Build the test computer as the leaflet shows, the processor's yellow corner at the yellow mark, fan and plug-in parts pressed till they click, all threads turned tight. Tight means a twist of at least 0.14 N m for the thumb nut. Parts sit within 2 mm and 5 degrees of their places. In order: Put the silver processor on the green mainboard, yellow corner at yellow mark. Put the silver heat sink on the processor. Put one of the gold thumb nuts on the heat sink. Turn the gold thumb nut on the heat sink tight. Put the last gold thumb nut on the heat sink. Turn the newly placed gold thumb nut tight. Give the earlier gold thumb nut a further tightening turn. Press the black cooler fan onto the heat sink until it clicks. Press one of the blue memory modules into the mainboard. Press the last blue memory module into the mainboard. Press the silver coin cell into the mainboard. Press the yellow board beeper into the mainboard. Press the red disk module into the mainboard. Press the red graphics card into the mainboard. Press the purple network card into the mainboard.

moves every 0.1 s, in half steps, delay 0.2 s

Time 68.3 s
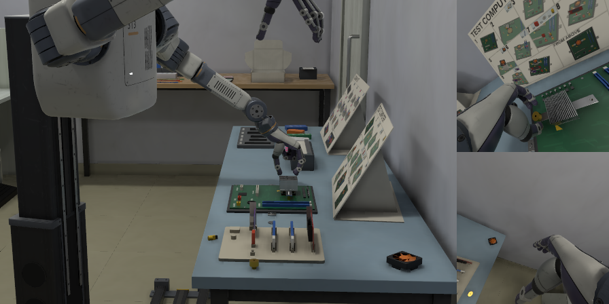C513 R532522614500600500596500472096t515488623i521606624m504606625r487607622l472604602e490488540 L545637786500600500401500485036t515479624i524428625m506428625r490460566l479461560e456544772

L479488390500504500500
L479494388500504500500
L479498386500504500500
L479496386500506500500
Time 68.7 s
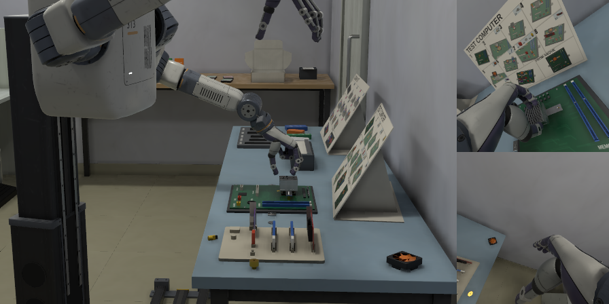C513 R531522614500600500596500472096t515488623i521606624m504606625r487607622l472604602e490487540 L541633766500600500401500487036t515479624i524428625m506428625r490460566l479461560e442552768

L477494386
L477494388498504500500
L479494386498504500500
L479496386500506500500
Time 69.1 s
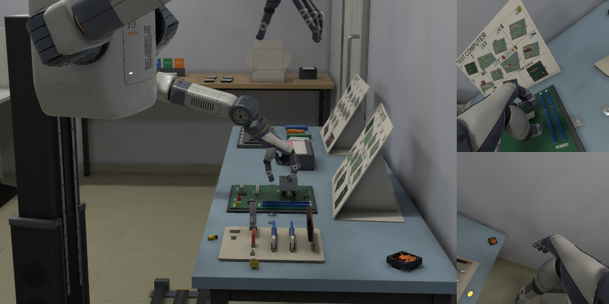C513 R531522614500600500596500472096t515488623i521606624m504606625r487607622l472604602e490488540 L537632744500600501400500490036t515479624i524428625m506428625r490460566l479461560e435562762

L477496386500506500500e495544466
L477494388
L477494386498504500500
L479494386498504500500
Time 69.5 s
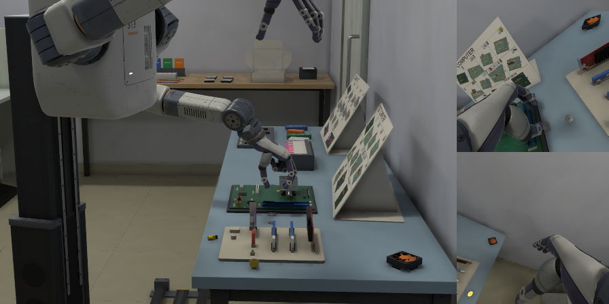C513 R532522614500600500596500472096t515488623i521606624m504606625r487607622l472604602e490488540 L533631722501600501400501493036t515479624i524428625m506428625r490460566l479461560e432571754

L478496384500506502500
L479494386500506502500
L477494386
L477494386498504500500
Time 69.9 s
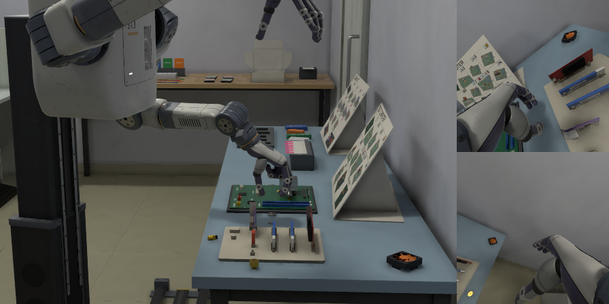C513 R531522614500600500596500472096t515488623i521606624m504606625r487607622l472604602e490488540 L528630700500600501400500496036t515479624i524428625m506428625r490460566l479461560e433581745

L477494386500504500500
L479494386500506500500e514544425
L478494384500506500500e516542423
L479496386
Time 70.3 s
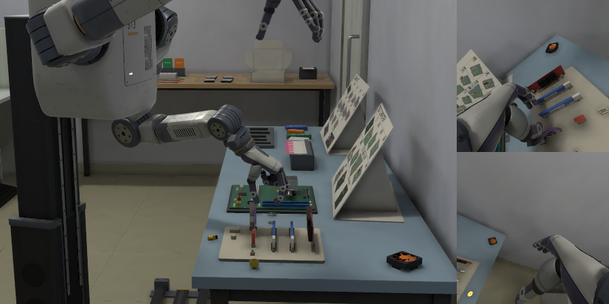C513 R531522614500600500596500472096t515488623i521606624m504606625r487607622l472604602e490488540 L524629678500600500400500499036t515479624i524428625m506428625r490460566l479461560e435592732

L477496386498504500500e515534417
L477494386498504500500e527528430
L479496386500506500500e554522448
L479500388500506500500e576520462
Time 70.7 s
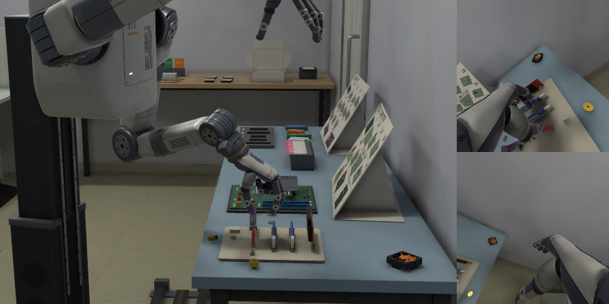C513 R532522614500600500596500472096t515488623i521606624m504606625r487607622l472604602e490488540 L520628656500600500400500502036t515479624i524428625m506428625r490460566l479461560e437599716

L481520402e569514471
L486552429e540508481
L490568459500502502500e520500495
L494564483e507498507
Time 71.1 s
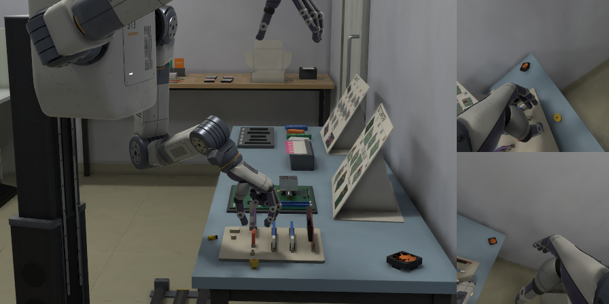C513 R532522614500600500596500472096t515488623i521606624m504606625r487607622l472604602e490488540 L516630636501600500400501505036t515479624i524428625m506428625r490460566l479461560e449603707

L500540498
L500520502498500500500
hold
hold
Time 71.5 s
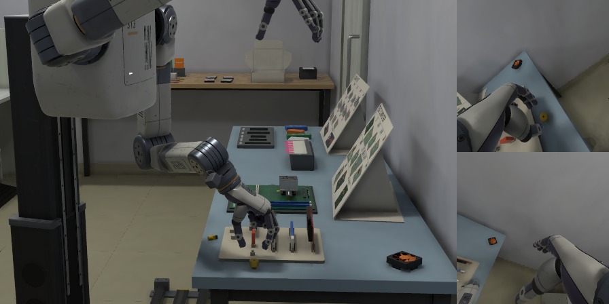C513 R531522614500600500596500472096t515488623i521606624m504606625r487607622l472604602e490488540 L515640632500600501400500505036t515479624i524428625m506428625r490460566l479461560e452603707

hold
L500500500
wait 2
L500518500
L500536500
L500546500
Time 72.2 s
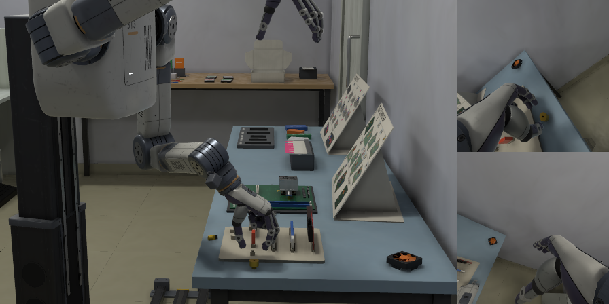C513 R531522614500600500596500472096t515488623i521606624m504606625r487607622l472604602e490488540 L515640632500600500400500505036t515479624i524428625m506428625r490460566l479461560e451603707

L500542500t500495500i500505500m500505500
L500534500
L500526500i500506500m500505500
L500514500t500496500i500506500m500505500
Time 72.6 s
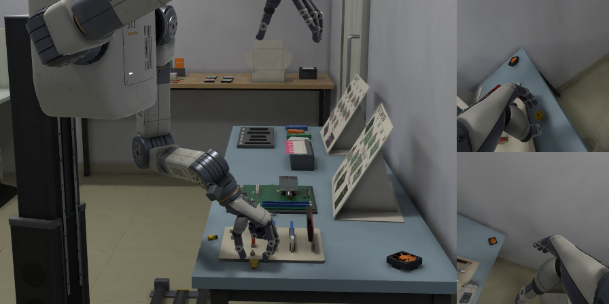C513 R531522614500600500596500472096t515488623i521606624m504606625r487607622l472604602e490488540 L515648632500600500400500505035t515478624i524429626m506429625r490460566l479461560e451603707

Li500506500m500505500
Lt500497500i500506500m500505500
Lt500497500i500506500m500505500
Lt500496500i500506500m500505500
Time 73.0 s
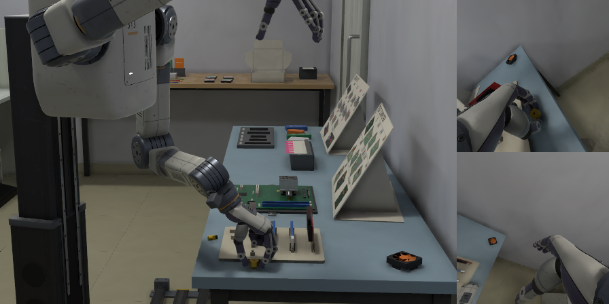C513 R531522614500600500596500472096t515488623i521606624m504606625r487607622l472604602e490488540 L515651632500600500400500505022t515473624i524437626m506436625r490460566l479461560e450603707

Lt500499500i500501499m500505500
Li499503499m500501500
Lt501493498i499504498m500502498r500500499l500500499
Lt501487497i499507499m500504498r500500497l501500497
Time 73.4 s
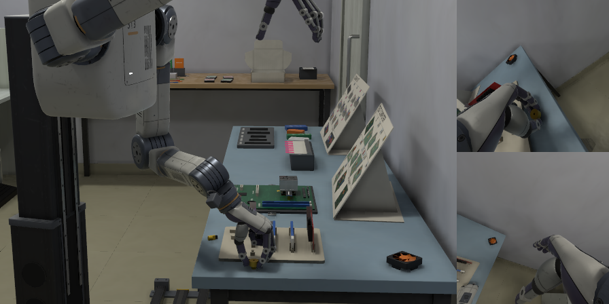C513 R531522614500600500596500472096t515488623i521606624m504606625r487607622l472604602e490488540 L515651632500600500400500505016t515471625i524441626m506441626r490460566l479461560e450603707

Lt501489497m500504498
Li499506498r500500497
Li498507498r500500497l501500498
Ll501500498
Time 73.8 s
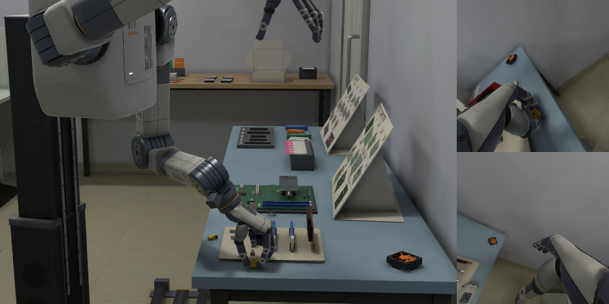C513 R531522614500600500596500472096t515488623i521606624m504606625r487607622l472604602e490488540 L515651632500600500400500505014t515470624i524442626m506441625r490460564l479461558e450603707

L500488500i498506498r500500497l500500498
L500464500r500500497l500500498
L504440514e508498513
L509426535500502500500t502490498r500499497l500499498e512494533
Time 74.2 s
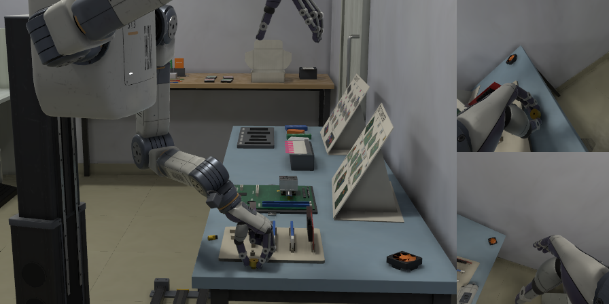C513 R531522614500600500596500472096t515488623i521606624m504606625r487607622l472604602e490488540 L515651632500600500400500505014t514470624i524442626m506441625r490460561l479461555e450603707

L517436566500504500500e512486561
L521462594500504500500t502489497i499507497m500505498l500499498e507474586
L525486610500506500500t502487496i499508497r500499499
L527494613l500499499
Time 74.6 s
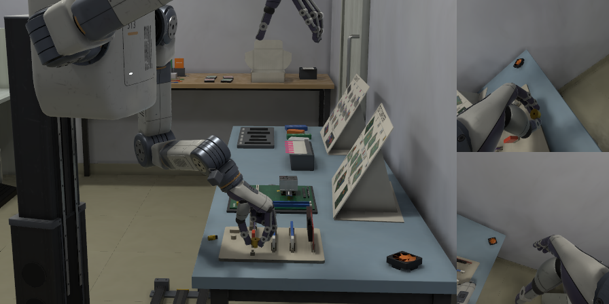C513 R531522614500600500596500472096t515488623i521606624m504606625r487607622l472604602e490488540 L517638638500600500400500506014t515470624i524442626m506441625r490460558l479460553e452602713

L527494611500506500500r500498499l500499499
L527494611t502488497m499506498
L527496613502506500500e510424606
L527496613502506500500e512414603
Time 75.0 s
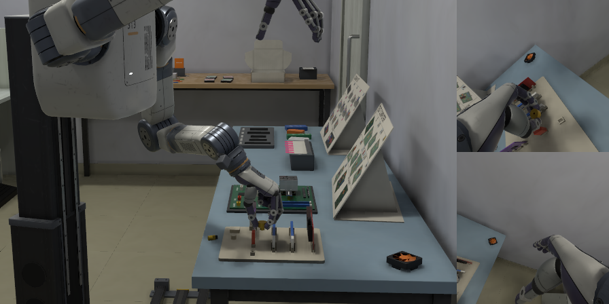C513 R531522614500600500596500472096t515488623i521606624m504606625r487607622l472604602e490488540 L521636660500600500400500510013t515470624i525442626m507441625r490459557l478459551e452594733

L528496615500506500500t502487496r499499500e513404599
L527496613500504500500t503486496i498508497e510400587
L527496613500504500500
L527494611500506500500
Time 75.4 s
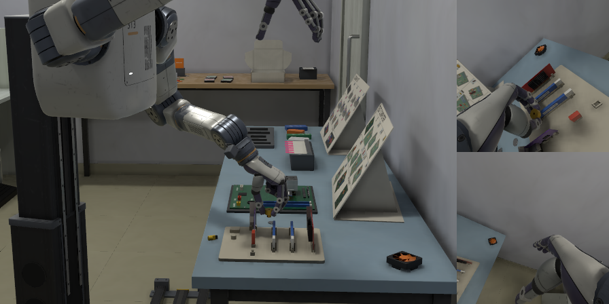C513 R532522614500600500596500472096t515488623i521606624m504606625r487607622l472604602e490488540 L527636681500600500401500514013t515470624i525442626m506442625r490457556l478458551e454578753

L527494613500506500500t502486496
L527496613
L528496615502504500500
L525496614500506500500
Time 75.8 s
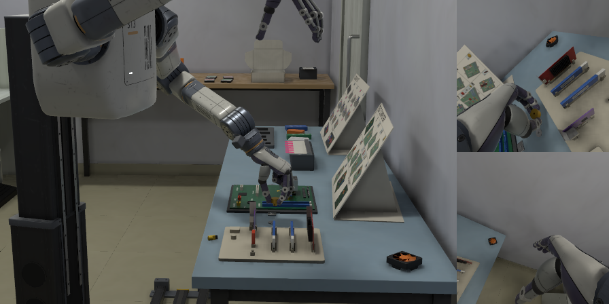C513 R531522614500600500596500472096t515488623i521606624m504606625r487607622l472604602e490488540 L532635703500600500402500517013t515470624i525442626m506442625r490457556l478458551e457557767

L525496614500506500500
L525496612500506500500e504440514
L527496607e499460508
L525496599502504500500e491478505
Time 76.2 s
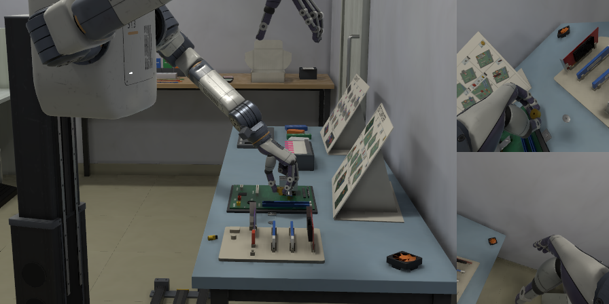C513 R531522614500600500596500472096t515488623i521606624m504606625r487607622l472604602e490488540 L537634725500600500402500521013t515470624i525442626m506442625r490457556l478458551e460538773

L523496594502504500500e490494501
L519502582500504500500e494498501
L516510575500504500500e506500499
L514518563e514506498
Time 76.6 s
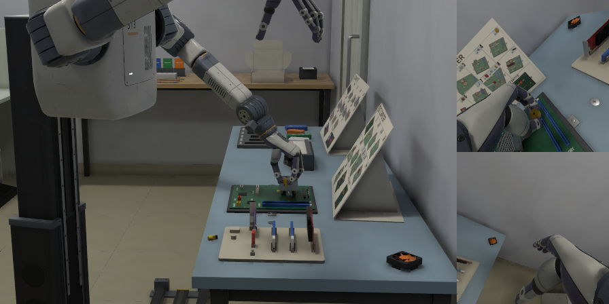C513 R531522614500600500596500472096t515488623i521606624m504606625r487607622l472604602e490488540 L542633745500600500403500524013t515470624i525442626m506442625r490457556l478458551e459533774

L512528545e512518496
L505534526e501534494
L501524508e501524496
Le500508498
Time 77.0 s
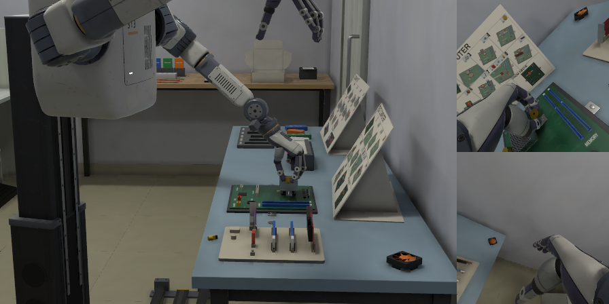C513 R531522614500600500596500472096t515488623i521606624m504606625r487607622l472604602e490488540 L544636757500600500403500525013t515470624i525442626m506442625r490457556l478458551e461534774

L500500500
hold
hold
hold
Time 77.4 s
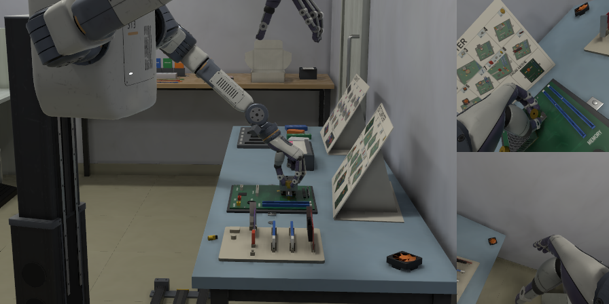C513 R531522614500600500596500472096t515488623i521606624m504606625r487607622l472604602e490488540 L545639758500600500403500525013t515470624i525442626m506442625r490457556l478458551e461537773

L500500500
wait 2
L500510500500502498500
L500518500502502498500
L498522500
L500516500
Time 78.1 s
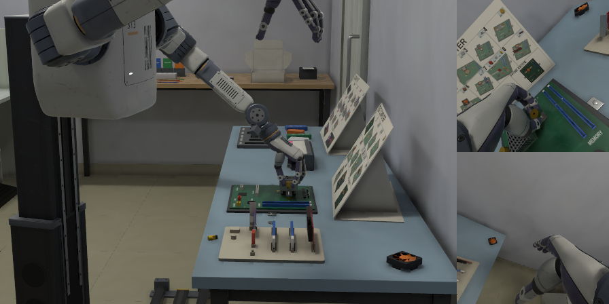C513 R531522614500600500596500472096t515488623i521606624m504606625r487607622l472604602e490488540 L545640758501600500403500526013t515470624i525442626m506442625r490457556l478458551e461538773

L500514500
L500510500
hold
L500502500
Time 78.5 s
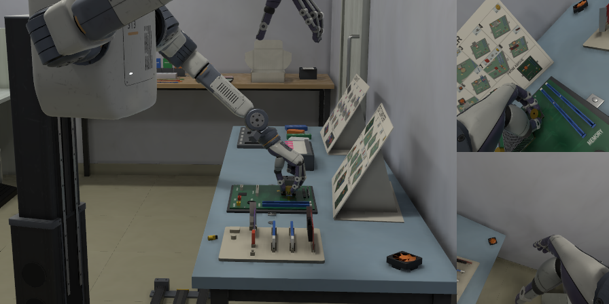C513 R532522614500600500596500472096t515488623i521606624m504606625r487607622l472604602e490488540 L545644758501600501404501526013t515470624i525442626m506442625r490457556l478458551e461541773

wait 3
Lt500493498i499504499m500502499
Lt500501500i500501500m500501500
Lt500502500i500498500m500498500
Lt500504500i500496500m500496500
Lt500504500i500495500m500495500
hold
